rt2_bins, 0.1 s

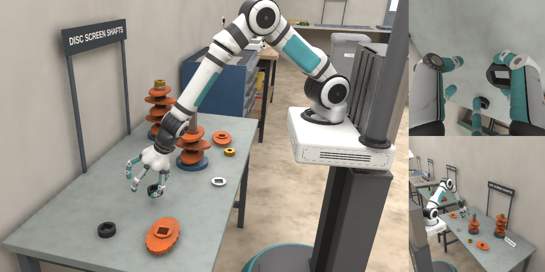R 656 201 81, 45 1 -90, -29 95 -14, 92, tips 0 -52 146, 56 -17 147, 36 46 147, -30 42 146, -49 -16 146. Base. Camera 332 1154 703, 11 -91 -41, -99 -13 2

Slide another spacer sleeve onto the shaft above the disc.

0 125 116 143 127 129 129 110 128 128 128 127 128 128 127 127 128 128 128 128 128 128 128 128 128 128
